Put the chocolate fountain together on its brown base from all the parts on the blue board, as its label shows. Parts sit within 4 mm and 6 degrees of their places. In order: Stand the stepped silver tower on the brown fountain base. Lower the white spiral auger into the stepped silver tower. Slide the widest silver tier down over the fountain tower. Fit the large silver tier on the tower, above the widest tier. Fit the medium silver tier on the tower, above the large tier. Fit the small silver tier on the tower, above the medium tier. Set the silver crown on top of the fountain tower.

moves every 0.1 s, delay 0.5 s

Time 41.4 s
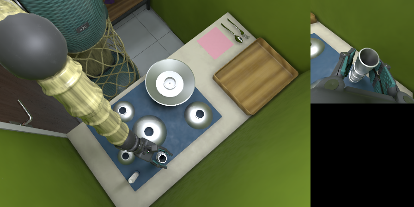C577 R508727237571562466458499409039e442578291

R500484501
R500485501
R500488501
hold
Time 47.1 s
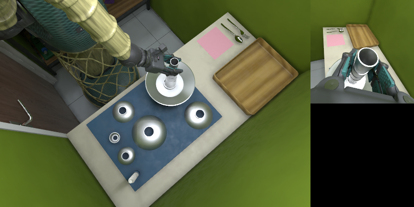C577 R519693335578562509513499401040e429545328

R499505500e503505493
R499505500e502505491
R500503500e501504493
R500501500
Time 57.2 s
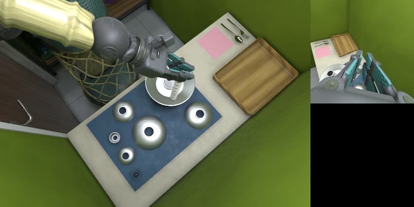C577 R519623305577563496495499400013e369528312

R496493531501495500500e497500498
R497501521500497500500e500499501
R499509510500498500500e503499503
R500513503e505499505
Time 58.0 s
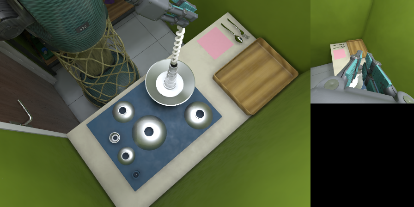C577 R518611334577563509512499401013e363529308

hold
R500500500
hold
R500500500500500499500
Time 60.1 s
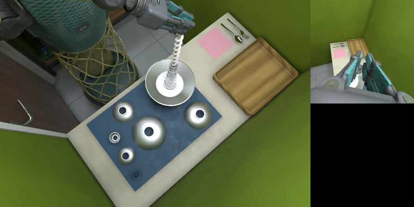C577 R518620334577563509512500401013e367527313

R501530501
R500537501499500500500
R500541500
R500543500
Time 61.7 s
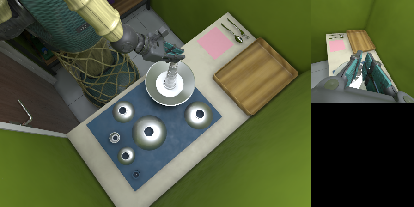C577 R518669334578562509513499401013e411531346

R499504500e502502493
R499502500e501501494
Re500500498
hold
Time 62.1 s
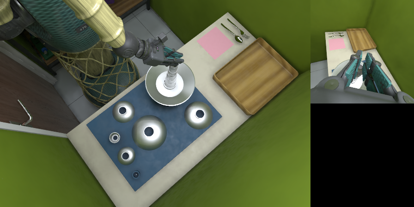C577 R518676334577563509513499401013e417534344

hold
hold
R500500500500500500533
hold
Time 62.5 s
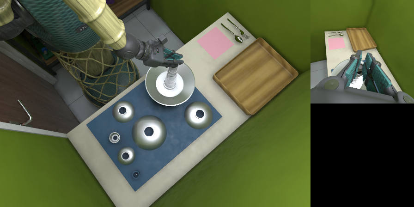C577 R518678334578562509512499401013e419535342

hold
hold
hold
hold
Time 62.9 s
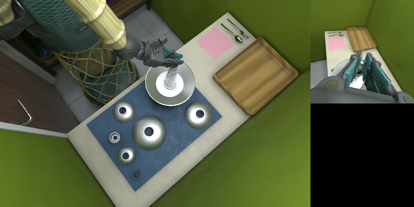C577 R518678334577563509513499401013e419535342

R499499500
R496494500
R493489499
R489487496
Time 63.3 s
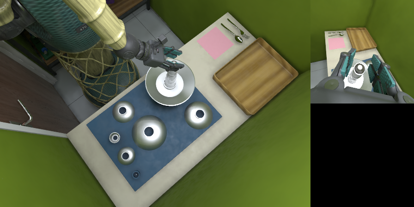C577 R518678334577563509513499401046e419535343

R485489492500501499500
R483499483500502499500
R482511475500503499500
R482522468500504499500e511510480
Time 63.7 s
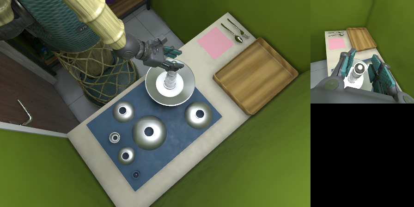C577 R517677334577563509512499401046e416534342

R481530464500505499538e519515476
R481536464500505499500e527521475
R482538467500505499500e531525476
R484541469500505499500
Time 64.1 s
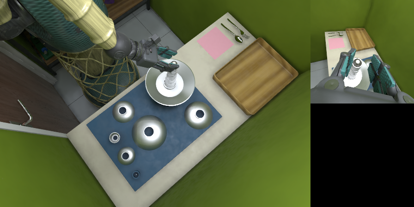C577 R510674329578562507510499401046e412532338

R484542469499505499500
R485543469499506499500
R485544470500506500500
R485544471500505500500e516538454
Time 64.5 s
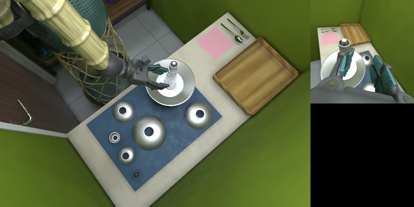C577 R503686315580560503505499400064e419538330

R485543472499506499500e506540445
R484545471500506499500
R484545472500506500500
R485544474499506500500
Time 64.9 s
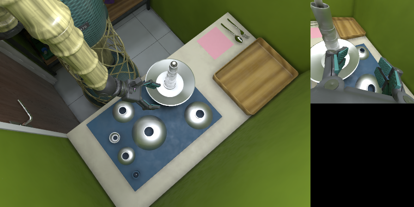C577 R496707300581559497497499400084e435556313

R487542476499506500500
R487538478500505500500
R489531481500504500500
R492522487500503500500
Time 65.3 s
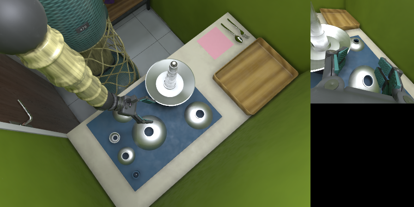C577 R490723288581558491490499401084e438569296

R495514493
R498508496499502500500
R499504498
R500501499
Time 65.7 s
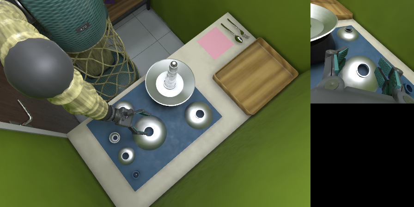C577 R484744276580558484481499402084e443591281

R500500500
hold
hold
R504504500
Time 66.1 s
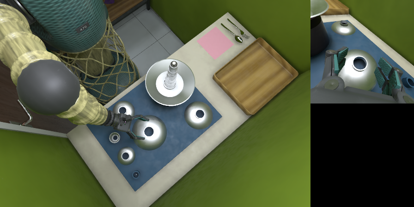C577 R482749273580558482479499402084e443596278

R509510499501500500488
R513517497
R516520496e511519500
R514517497
R510512498
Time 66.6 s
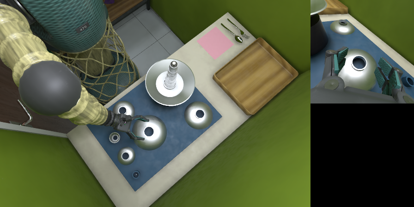C577 R482750273580558481478498402084e443596278

R506507499
R503504500
hold
R500500500
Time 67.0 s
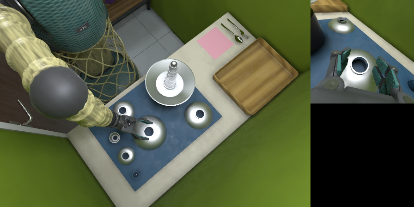C577 R487756272580558482478500402072e446602277

R500499500500500500474
hold
R500500500
hold
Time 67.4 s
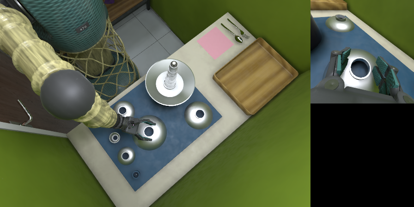C577 R490760271580558482478499402072e448606277

R500499500
R500496500
R500491500
R500485501
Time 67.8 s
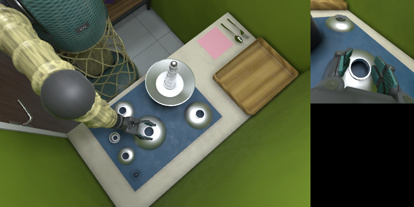C577 R490760271580558482478499402058e448606277

R500481501
R500483500
R500488500
R500494500
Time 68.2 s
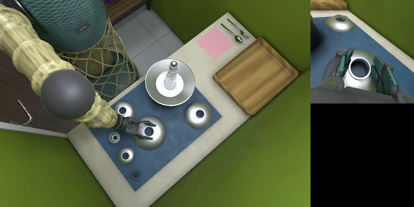C577 R490760271580558482478499402058e448606277

hold
hold
R501493501500499500500
R503485502500498500500
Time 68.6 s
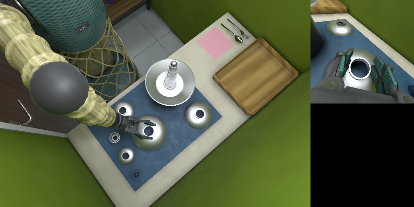C577 R490753271580558482478499402058e446599279

R505474504500497500500
R507465505499497500500e492466516
R508456506500496500500e487458520
R510450508500495500500e480453521
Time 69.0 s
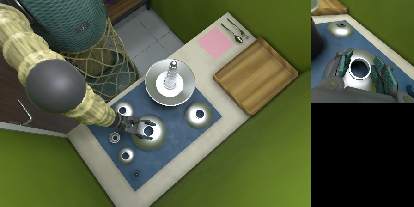C577 R490751271580558482478500402058e445596279

R511447509500494500500e475451521
R510446510500494500500
R511446511500494500500
R512447513500494500500
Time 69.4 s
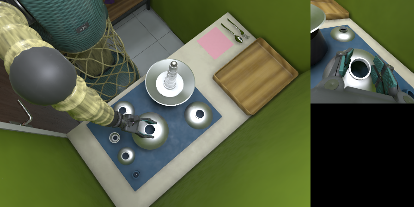C577 R493739273580558485482499402058e441582286

R512447516500494499500
R512448517500494499500
R511450519500494500500
R512450522500494500500
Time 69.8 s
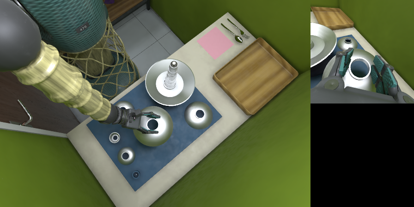C577 R497716277581558492490499400058e429562295

R513451525500494500500
R513453528501493500500
R513457532501492499500
R513461535500492499500
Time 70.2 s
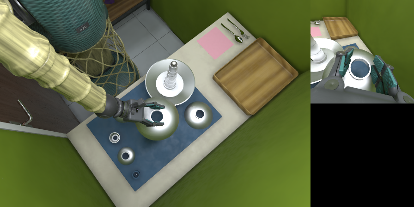C577 R502694284581558498499499400058e414546304

R514467540500492500500
R516473546500491500500
R515483550500490499500
R514494551501490499500
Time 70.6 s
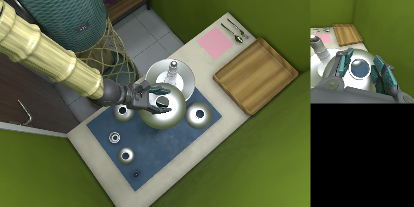C577 R507673295581559506508499400058e398535310

R512504547501491500500
R510510540500493500500
R506517526500495500500
R503522514
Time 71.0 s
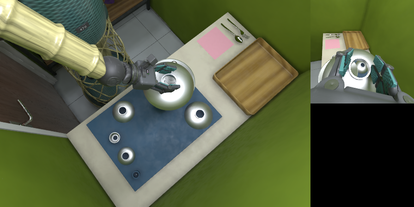C577 R513660314580559515520498402058e392532314

R501528505
R500532500
R500533500
R500533500
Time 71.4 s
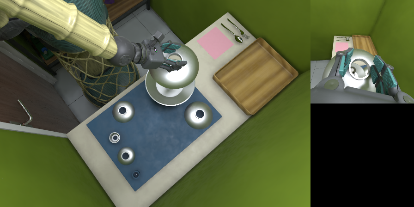C577 R517661331577558524531499405058e398532318

R499534500
R499533500e530519497
R500533500e524522481
R500533500e522524478
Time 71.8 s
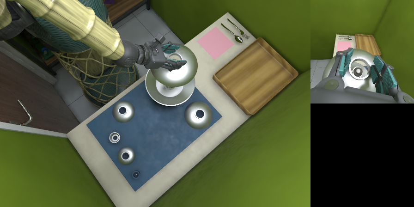C577 R518673335577558526533499406058e411536323

R499533499
R499531500e521524485
R500524501e512521477
R500517500e508515483
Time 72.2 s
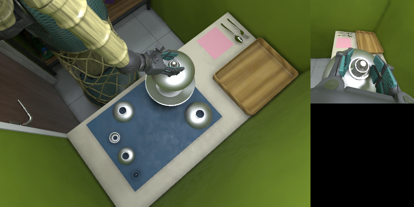C577 R518687335577558526533499406058e425543324

R499509499
R499504500
hold
R500500501
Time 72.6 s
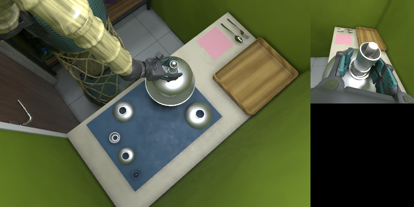C577 R518703335577558526533499406058e436556314

hold
hold
hold
R500501500
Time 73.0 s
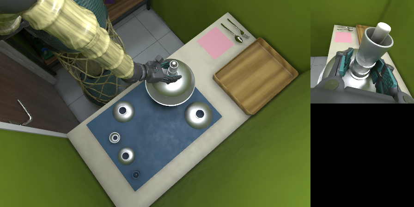C577 R518707334577558526533499406058e438558312

R500502499
R500502499
R499503500
R499503501
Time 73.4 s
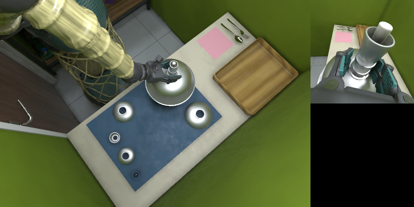C577 R518707335577558526533499406058e438558312

R500503501
R500504500
R500505500
R500505500
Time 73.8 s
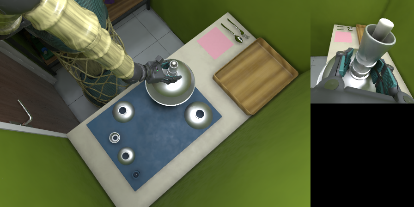C577 R518708334577558526533499406058e438559312

R500505500
R500505500
R499505500
R499505500
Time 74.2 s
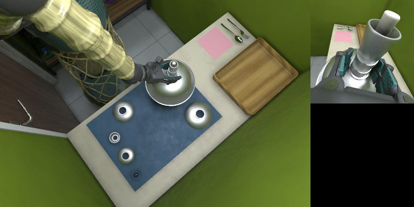C577 R518710334577558526533499406058e440560312

R500505500
R500505500
R500505500e501507491
R500505500e499508487
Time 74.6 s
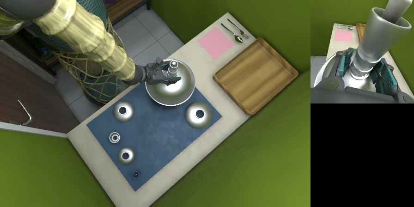C577 R518713334577558526533499406058e442563311

R500505500e499507488
R500505500e499507489
R500505500e499507490
R500505500
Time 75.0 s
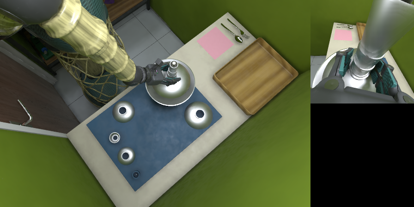C577 R518715334577558526533499406058e444564311

R500505500
R500505500
hold
hold
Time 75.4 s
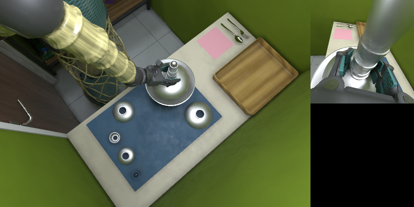C577 R518717334577558526533499406058e443567306

hold
R500500500500500500525
hold
hold
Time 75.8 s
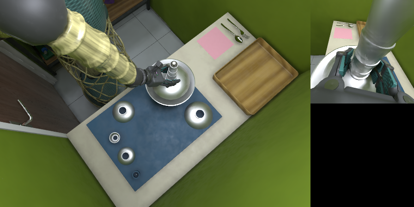C577 R518720334577558526533499406058e444570304

hold
R497499500
R492498498
R485496495
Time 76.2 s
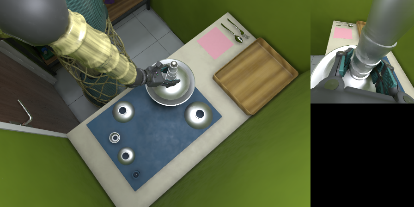C577 R518720334577558526533499406063e445570304

R477494493
R474493489
R477493484
R484495474500499500495
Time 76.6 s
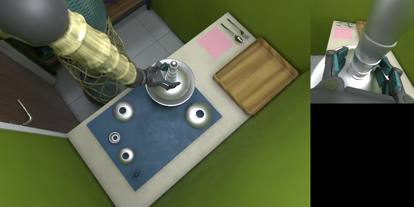C577 R517720334577558526533499406083e444570304

R492498463500498500500
R501500455500498501500
R509503452
R516507452500499501500
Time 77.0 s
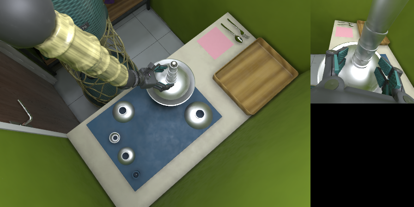C577 R509718331577558526533499406083e439567301

R522510455
R528513457
R531517462
R535520468499499501500e511530485
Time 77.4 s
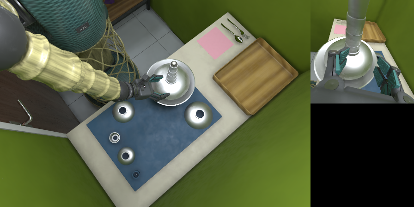C577 R505716316576559528535499406078e428567288

R538522474e519532491
R540525482500499500500e524534495
R540529491500499500500
R540532500499498500500
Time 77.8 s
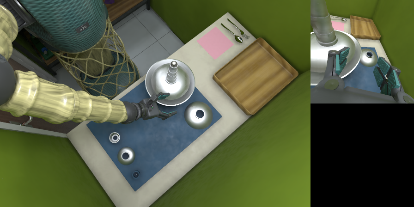C577 R516722294575559529536500407078e422580271

R538532511499498500500
R533529518499498501500
R526524520e527524513
R519518518500499500500
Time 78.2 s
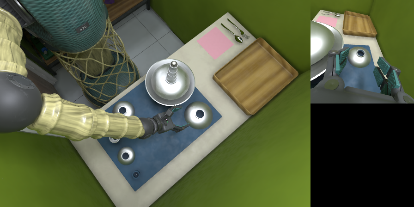C577 R531730284574560530538500407078e428591268

R512513514500499500500
R507508509
R504503505
R502501503
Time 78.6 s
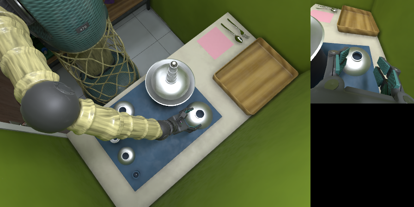C577 R547744287572561532541499409078e441606270

hold
hold
hold
R504504502500499500500
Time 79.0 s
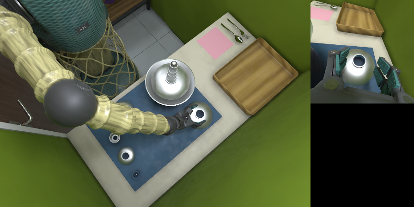C577 R552750293572561533542499409078e447612274

R508510505500499500488
R512517507
R515520508
R514518507e512519507
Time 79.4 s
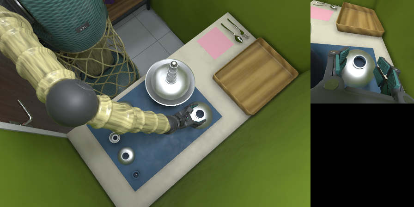C577 R553751294572561533542499409078e448613274

R510512504e509513506
R505507503e505508503
R503503501
R501502500
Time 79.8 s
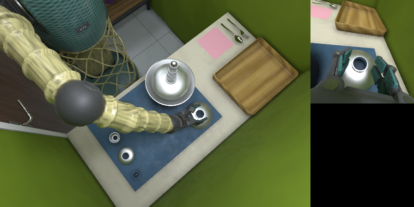C577 R557756296571561534543500410066e450617275

R500501500
hold
R500499500500500500474
hold
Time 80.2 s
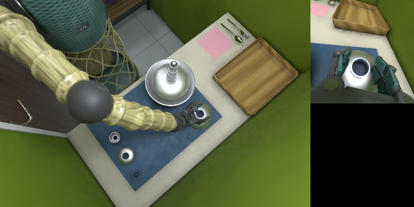C577 R561761298572561534543499410066e454624277

hold
hold
hold
R500496501
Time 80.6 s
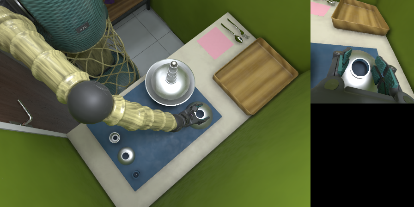C577 R561761298572561533543499410066e454624277

R500491501
R500485500
R500481500
R500483500
R500488500
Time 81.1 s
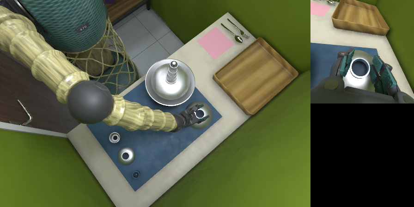C577 R561761298572561533543499410053e454624277

R500494500
hold
hold
R500493500e500493503
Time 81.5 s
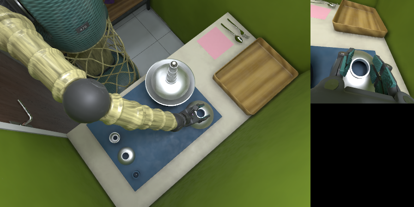C577 R561756298572561533543499410053e453619277

R501484498500501500500e498487503
R501474497500502500500e495479503
R501465496e492471504
R500455497500502500500e489463506
